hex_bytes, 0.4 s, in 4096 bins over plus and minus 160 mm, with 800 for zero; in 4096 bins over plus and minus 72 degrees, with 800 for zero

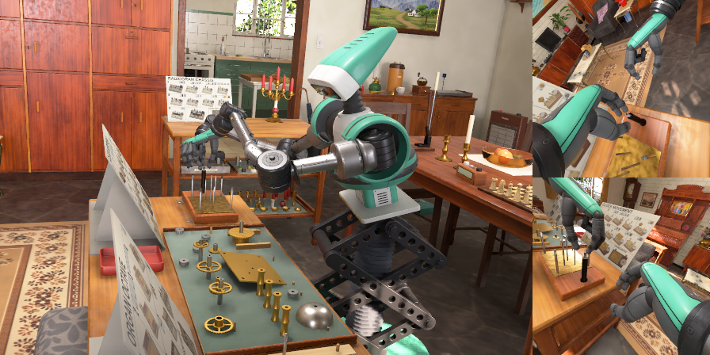R -227 504 1859, 12 85 -52, -64 -33 -70, 36, tips 15 21 124, 24 72 125, 6 72 125, -10 40 66, -22 40 60. L -176 457 1725, -1 100 3, 88 2 -47, 17, tips 15 -30 125, 24 -63 126, 6 -63 125, -10 -43 56, -22 -42 51. Base. Camera 595, 2 27 96, 100 -8 0

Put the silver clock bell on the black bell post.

8008008008008008009F180080080080080080080080080080080080080080080058EB145D18008008005487FE9198028016E18018016DB80180E82D84C80A81484F800800800
